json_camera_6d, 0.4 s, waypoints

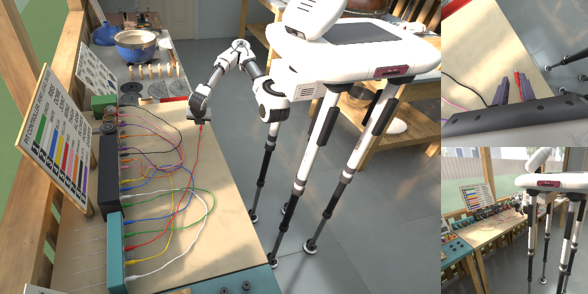R -101 -121 1370, -3 31 95, 100 7 1, 23. Base. Camera 882, 5 -74 -67
{"arm": {"position": [-0.101, -0.121, 1.370], "rotation": [0.059, -0.950, 0.308, 0.998, 0.066, 0.010], "gripper": 0.023}, "base": [0.000, 0.000, 0.000]}

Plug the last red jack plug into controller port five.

{"arm": {"position": [-0.096, -0.101, 1.392], "rotation": [0.064, -0.950, 0.306, 0.998, 0.070, 0.009], "gripper": 0.023}, "base": [0.000, 0.000, 0.000]}
